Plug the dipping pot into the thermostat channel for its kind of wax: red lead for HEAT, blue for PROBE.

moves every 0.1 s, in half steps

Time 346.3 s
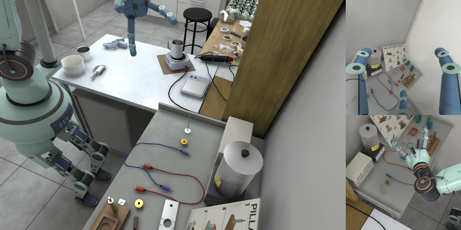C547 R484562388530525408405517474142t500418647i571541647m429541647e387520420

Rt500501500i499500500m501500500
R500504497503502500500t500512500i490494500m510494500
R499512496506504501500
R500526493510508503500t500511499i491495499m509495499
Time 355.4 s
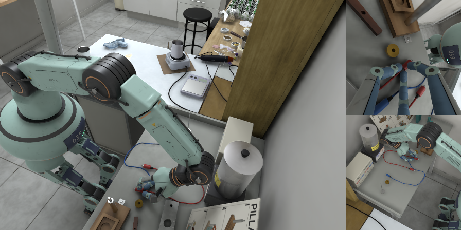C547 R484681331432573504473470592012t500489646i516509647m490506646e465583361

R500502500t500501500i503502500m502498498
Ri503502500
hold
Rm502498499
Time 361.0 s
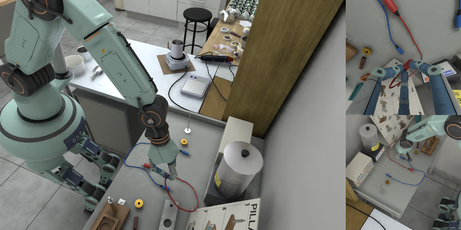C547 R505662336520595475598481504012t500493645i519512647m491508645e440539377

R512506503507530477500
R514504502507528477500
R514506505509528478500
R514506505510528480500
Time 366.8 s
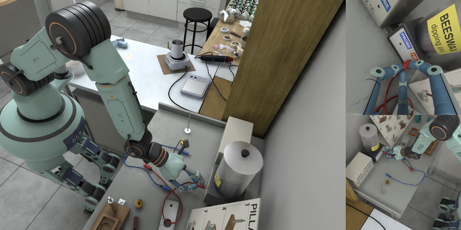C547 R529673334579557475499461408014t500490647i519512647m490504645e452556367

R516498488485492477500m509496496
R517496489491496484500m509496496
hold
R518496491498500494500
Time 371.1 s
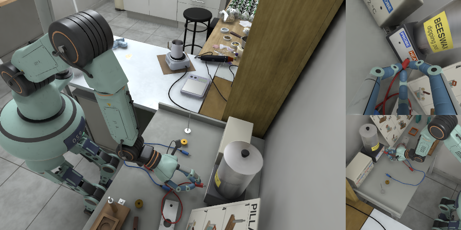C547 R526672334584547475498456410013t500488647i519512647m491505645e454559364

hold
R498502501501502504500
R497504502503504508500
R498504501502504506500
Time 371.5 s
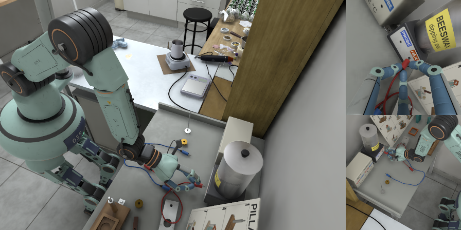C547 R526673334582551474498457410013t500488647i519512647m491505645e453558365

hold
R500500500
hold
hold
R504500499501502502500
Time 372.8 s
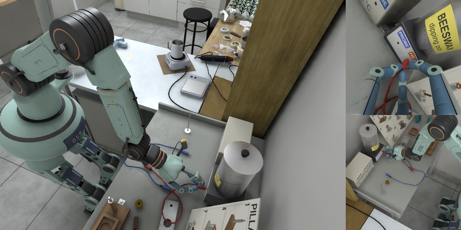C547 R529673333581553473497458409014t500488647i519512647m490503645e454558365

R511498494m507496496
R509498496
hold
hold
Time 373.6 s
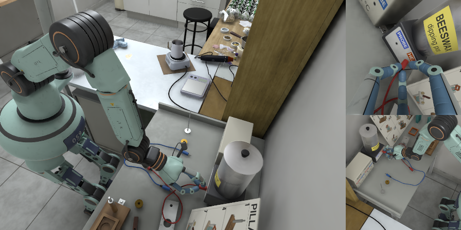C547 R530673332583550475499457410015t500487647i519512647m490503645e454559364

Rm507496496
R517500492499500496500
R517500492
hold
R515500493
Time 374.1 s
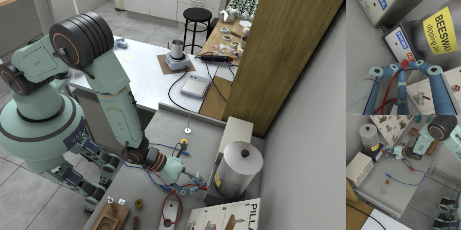C547 R530673332583549475499457410015t500487647i519512647m490503645e454560364

R504502499
R494502505
R494504505
R495502504m506495496
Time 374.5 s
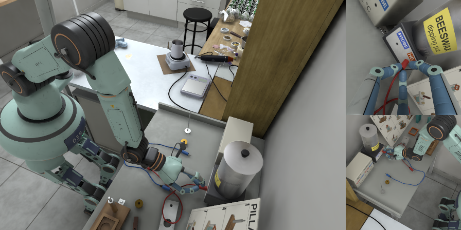C547 R530673332584548475498456410014t500488647i519512647m491504645e454560364

Rt500504499
hold
Rt500495500i495497500m494504502
R494498502495498504500t500494499m493505502
R492492503490494510500t500494499m492505503
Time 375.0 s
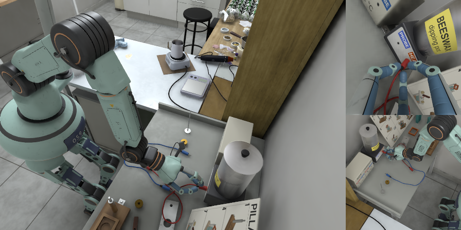C547 R529673333583549475500454411017t500484647i516509647m487508646e454560364

R494482505482490516500t500497499m497502501
R491476504474484522500t500501500
R488474504471480527500t500501500m502499499
R486474505469478529500
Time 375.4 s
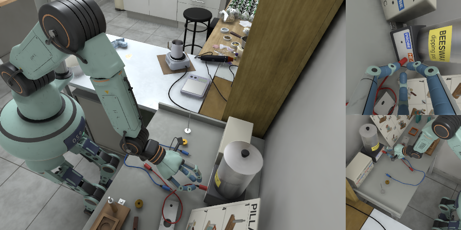C547 R526668334577558474520439423018t500484646i514509647m485508647e450552367

R486476508470476530500
R484478509470474533500
R483482508472474532500
R483484508473472531500
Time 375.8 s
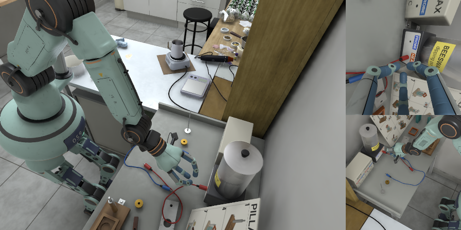C547 R522664336567569474549432445017t500484646i514509647m486508646e444544372

R484484509474470532500
R483486511477470533500
R482490509480468533500
R482492509480466533500
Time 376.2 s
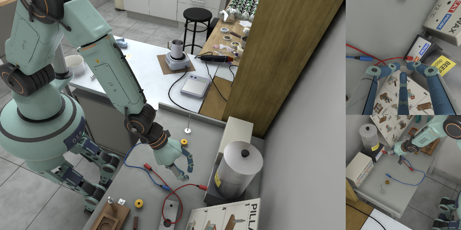C547 R518661338555580475575440472017t500484646i514509647m486508646e440540376

R480494510482466532500
R480494510484466532500
R480496510487464533500
R480498510489462531500
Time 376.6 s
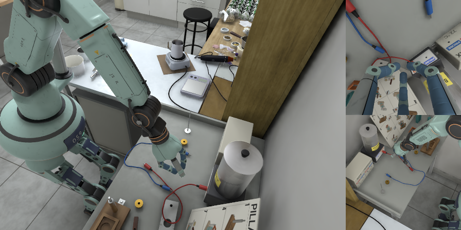C547 R513660340540589478591459501017t500484646i514509647m486508646e438537378

R481500512492462532500
R480500510494462532500
R480500510496460531500
R482502509497460530500
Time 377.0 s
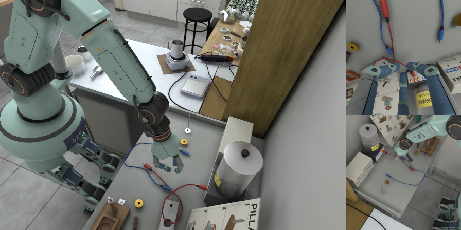C547 R509661343527595483594478527017t500484646i514509647m486508646e438537378

R480504510499460531500
R480506510502458532500
R482506509505458529500
R482506509508460527500
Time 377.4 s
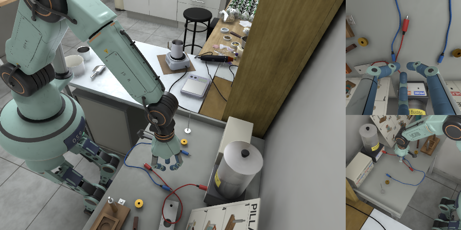C547 R503662345507599490581500559017t500484646i514509647m486508646e441540377

R483508508511460527500
R483510508513460527500
R486510508515460526500
R486510508517460525500
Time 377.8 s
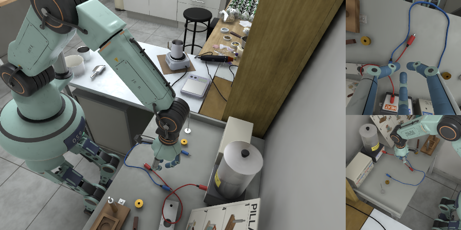C547 R499664347488599500558507581017t500484646i514509647m486508646e446544375

R485510507518460524500
R486512505521460521500
R491514504523460520500
R492514503526462521500
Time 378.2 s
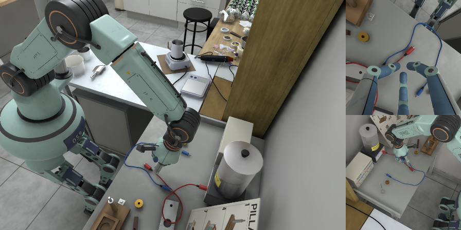C547 R496666349470595509530500596017t500484646i514509647m486508646e452552372

R492516503527464519500
R494518502529464515500
R496516501531466514500
R498514501527472512500
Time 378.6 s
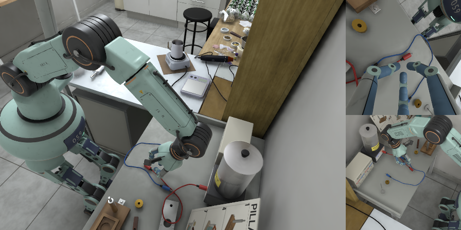C547 R494670350455587520505480598017t500484646i514509647m486508646e458562368

R500512500519480508500
R500508500512488506500
R500504500507494502500
hold
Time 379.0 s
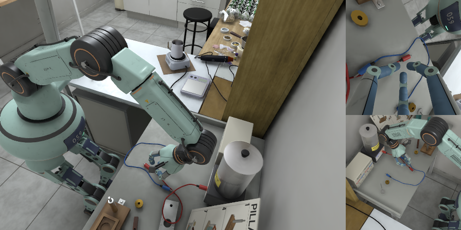C547 R494671350450584523498472596017t500484646i514509647m486508646e461569366

hold
R496508498498500504500
R495518496496500508500
R494530495497502510500
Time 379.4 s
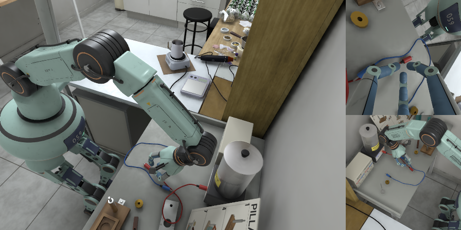C547 R493674349447582521499474597017t500484646i514509647m486508646e462571366

R492536496499502511500
R495532496
R497522500500500503500
R496510505500498503500
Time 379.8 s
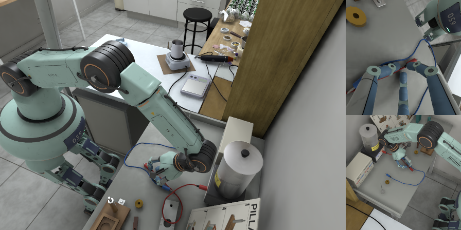C547 R492680349443580522501474597017t500484646i514509647m486508646e464577364

R494504509501496504500
R492500516502496509500
R490500520504494512500
R492502519504494512500
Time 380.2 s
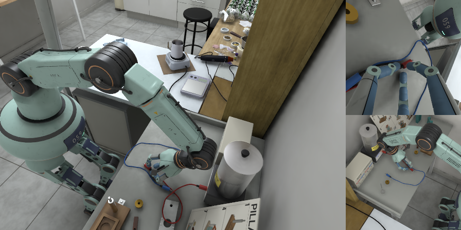C547 R490680352437575521499472596017t500484646i514509647m486508646e466579366

R493502513503496508500
R495504504
R496506498
R498506497
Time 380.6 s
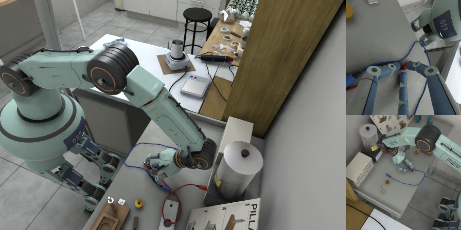C547 R489681353435573521498471596016t500484646i514509647m487508646e467580367

hold
hold
Rt500499501m498499501
R500502500500502500500
R497500500500514500500
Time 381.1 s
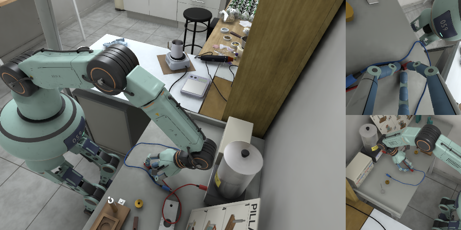C547 R489681353435573521499471596016t500484646i514509647m487509646e467581366

R496500501500524500500t500499501
R494502499500528500500
R494504499500528500500
R497504500501518502500m498500501
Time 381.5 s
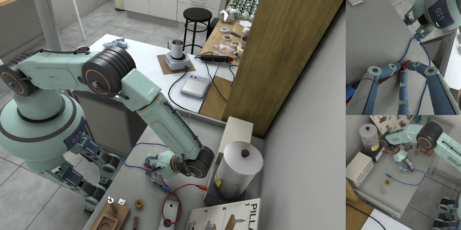C547 R488681353441574533517471594016t500485647i514509647m487508646e465580363

Rm497499501
R498504501500502500500t500498501
hold
Rm496499501
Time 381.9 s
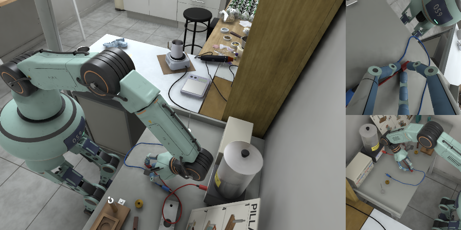C547 R488681353442573535520471594016t500485647i514509647m487508646e464580362

hold
R500502500t500497501
hold
Rm496500501
Rm495500501
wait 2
Rt500507498i503501500m506496497
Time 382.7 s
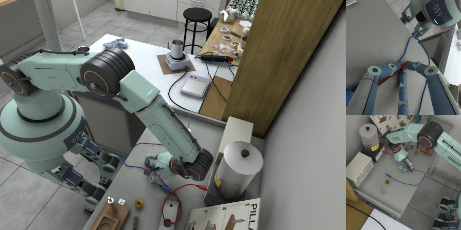C547 R488680353442573535520471594016t500484647i514509647m486508646e464580362

hold
Rm506497497
Rt500503499i503502500m504497498
Ri503502500m503496498
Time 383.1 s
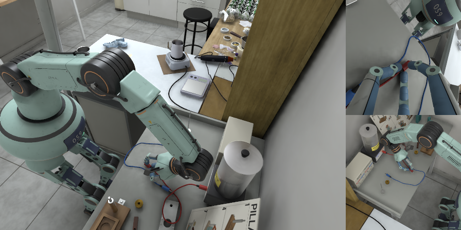C547 R488681353442573535520471594015t500488646i518510647m489508645e465580362

Rm502496498
hold
hold
hold
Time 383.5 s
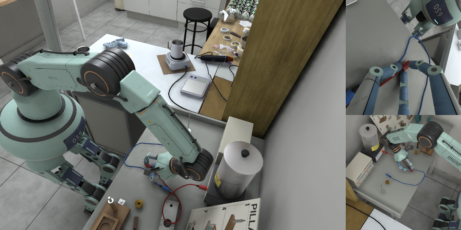C547 R488681353442573535520471594016t500488646i520511647m489508645e465580362

Rt500508498m505495497
hold
hold
Rt500504498
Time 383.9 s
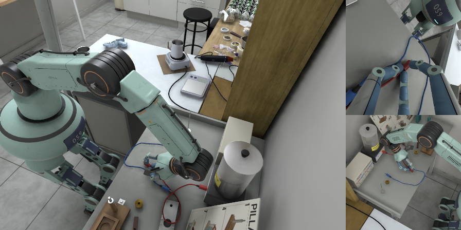C547 R488681353442573535520471594013t500491646i520511647m490507645e465580362

Rt500503498
hold
hold
hold
hold
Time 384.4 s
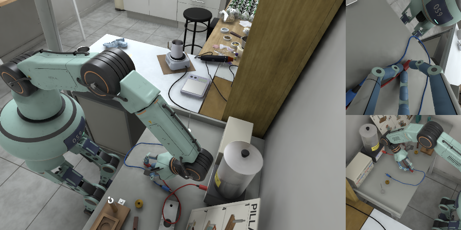C547 R488681353442573535520471594013t500491646i520511647m490507644e465580362

R498490501494504499500
R500480503489508499500
R502466506479514496500
R503454508471520495500
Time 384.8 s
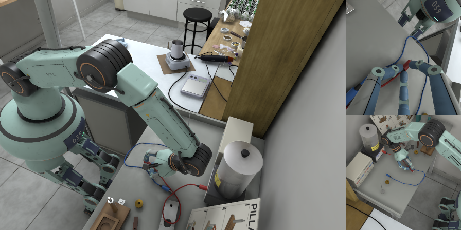C547 R488677354445577532526479594013t500491646i520511647m490507644e462573364

R505448506467526493500
R509448506466530488500
R511450504466532486500
R511452504468532484500
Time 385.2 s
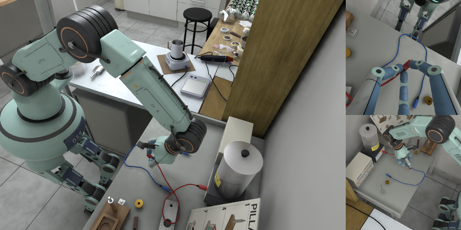C547 R491666355458588522546500589013t500491646i520511647m490507644e455557370

R515456503469532483500
R517460502472534483500
R518466504474536482500
R520470503475538481500
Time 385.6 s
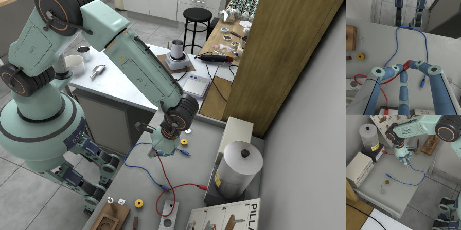C547 R495657355475596510568510573013t500491646i520511647m491507644e446545376

R521474501479538479500
R522476503480538477500
R525478506483538478500
R526482505485538477500
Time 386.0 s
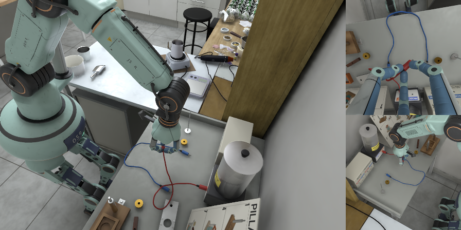C547 R500652356493600500587506548013t500491646i520511647m491507644e439538381

R528488504489540476500
R529490505492540476500
R532494508493542475500
R530496510497542472500
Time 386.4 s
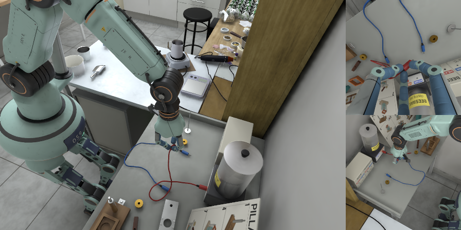C547 R507649357510599492598491518013t500491646i520511647m491507644e436534384

R530500510499540473500
R531502511502540473500
R534508514505540474500
R532510516508540474500
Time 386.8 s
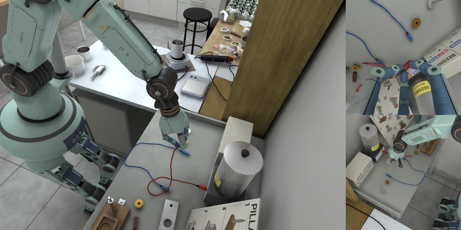C547 R515650359527596488595472488013t500491646i520511647m491507644e435533385

R532512516511540474500
R531516517513540475500
R530518520516538475500
R531520521518538474500
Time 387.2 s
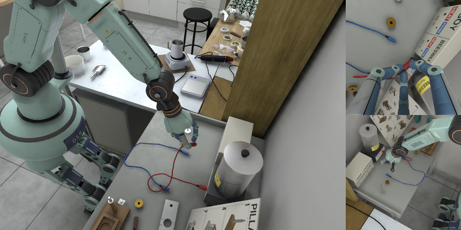C547 R522653363541590487580458457013t500491646i520511647m491507644e437535386

R529522521521536474500
R527522522522536476500
R525524523523536477500
R524526525526534478500
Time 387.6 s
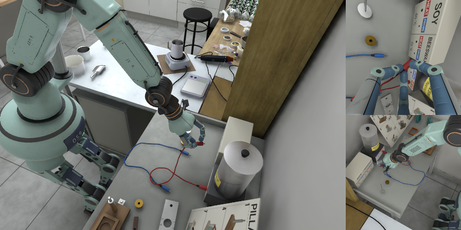C547 R528657367552585488559455433013t500491646i520511647m491507644e442538386

R524526525529532478500
R522526526531532478500
R520526523533532480500
R517526519533530480500
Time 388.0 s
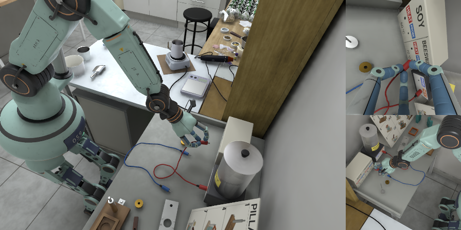C547 R534664373564577492529467410013t500491646i520511647m491507644e447543386

R515526519531526481500
R511522517529524485500
R507516510520518490500
R505510506512510493500
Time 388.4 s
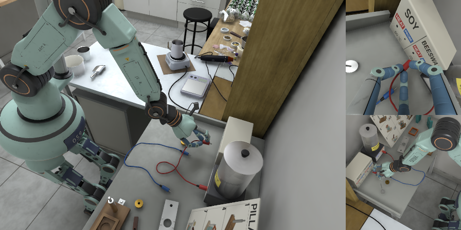C547 R537668377571571496510484402013t500491646i520511647m491507644e452547386

R502504503508504497500
hold
hold
hold
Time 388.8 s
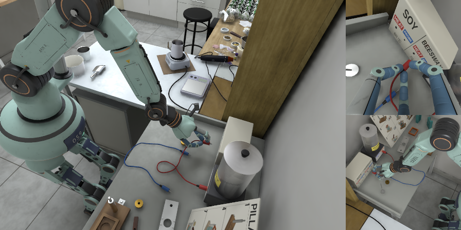C547 R537669377572570497508487401013t500491646i520511647m491507644e453548386

R510508500498502497500
R520514500497504492500
R524518502498502491500
R524516502498502491500
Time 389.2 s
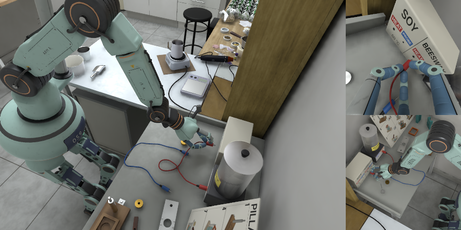C547 R541671377574567495506486401013t500491646i520511647m491507644e456552386

R513510500498502494500
hold
hold
R502500499
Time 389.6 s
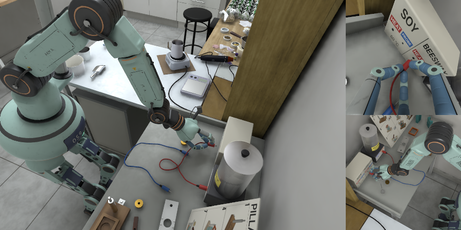C547 R543672377576565493504485401013t500491646i520511647m491507644e457554386

R506502498498502497500
R508504497498502494500
R509504496498502494500
R509502496
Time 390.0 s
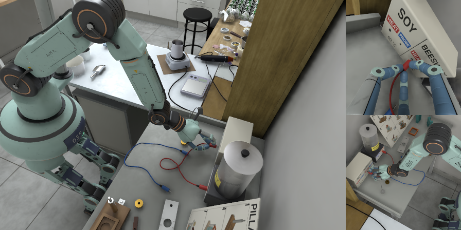C547 R545673376578562491503483401013t500491646i520511647m491507644e459555386

R509500496
R509498496
R511498494
R514498495
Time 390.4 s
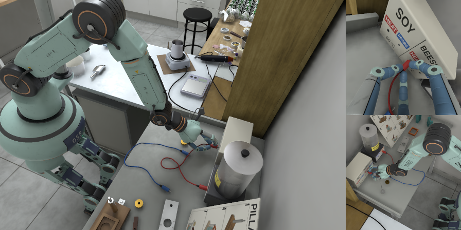C547 R546673376578562492503483401014t500490646i520511647m490506644e459556386

R514498495
hold
R509498496
Rm505498498
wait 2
